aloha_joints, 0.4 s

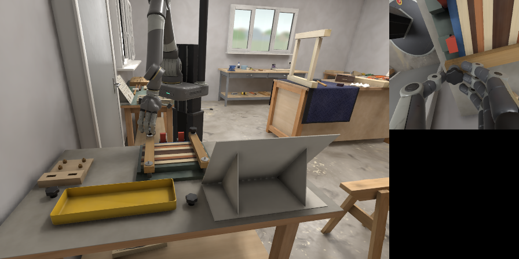R joints -32 24 6 132 -31 28 16, 399 213 962, 10 -8 -99, 80 59 4, 35, tips 0 -29 176, 30 24 178, 0 29 179, -30 24 178. Torso joints 853. Base. Camera 957 1036 1353, -69 -62 -37, -68 73 3
[-0.559, 0.413, 0.099, 2.306, -0.543, 0.490, 0.273, 0.23, 0.000, -0.029, 0.176, 0.030, 0.024, 0.178, 0.000, 0.029, 0.179, -0.030, 0.024, 0.178, 0.853, 0.000, 0.000, 0.000]

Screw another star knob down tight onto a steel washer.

[-0.637, 0.436, 0.019, 2.257, -0.443, 0.568, 0.574, 0.13, 0.000, -0.027, 0.176, 0.030, 0.024, 0.178, 0.000, 0.024, 0.177, -0.030, 0.025, 0.178, 0.853, 0.000, 0.000, 0.001]
